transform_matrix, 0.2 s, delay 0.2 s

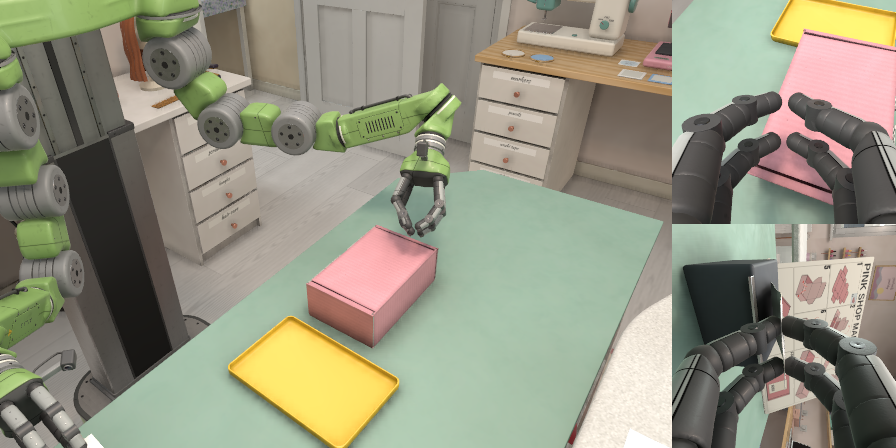R 546 -422 910, 98 -3 -17, 17 -1 98, 0, tips 18 -8 146, 18 5 146, -18 6 146, -18 -7 146. L 673 220 944, 27 -74 -62, -95 -31 -5, 4, tips 18 10 146, 18 -10 146, -18 -10 146, -18 10 147. Base. Camera 1064 -513 1517, -51 65 -57, 80 60 -3
right matrix: 0.032 0.173 0.984 0.546 0.999 -0.008 -0.031 -0.422 0.002 0.985 -0.173 0.910; gripper: 0.000; thumb: 0.018 -0.008 0.146; index: 0.018 0.005 0.146; middle: -0.018 0.006 0.146; ring: -0.018 -0.007 0.146
left matrix: 0.151 -0.951 0.270 0.673 -0.601 -0.305 -0.739 0.220 0.785 -0.051 -0.618 0.944; gripper: 0.004; thumb: 0.018 0.010 0.146; index: 0.018 -0.010 0.146; middle: -0.018 -0.010 0.146; ring: -0.018 0.010 0.147
base: 0.000 0.000 0.000

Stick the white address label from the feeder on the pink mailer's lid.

right matrix: 0.084 0.183 0.979 0.556 0.996 -0.016 -0.083 -0.391 0.000 0.983 -0.184 0.968; thumb: 0.018 0.001 0.142; index: 0.018 -0.008 0.140; middle: -0.018 -0.005 0.141; ring: -0.018 0.005 0.140
left thumb: 0.018 0.011 0.146; ring: -0.018 0.011 0.146
